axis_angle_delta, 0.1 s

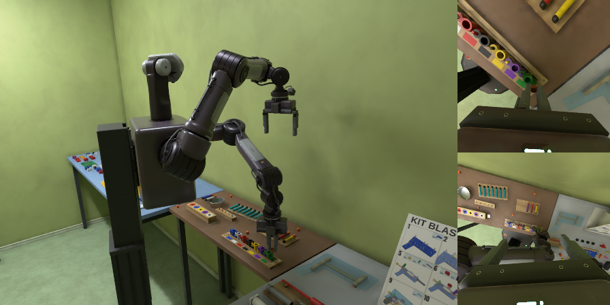R 503 -1 487, 0 0 -100, 57 -82 0, 110. L 405 -110 65, 0 0 -100, 82 -57 0, 12. Base. Camera -94 -1100 741, 32 91 -26, 94 -34 -5

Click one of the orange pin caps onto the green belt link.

right position: 0.0 0.0 0.0; rotation: -1.00 0.02 0.02 0.1
left position: -0.1 0.0 -0.3; rotation: -0.57 -0.82 -0.04 0.2; gripper: 0.0
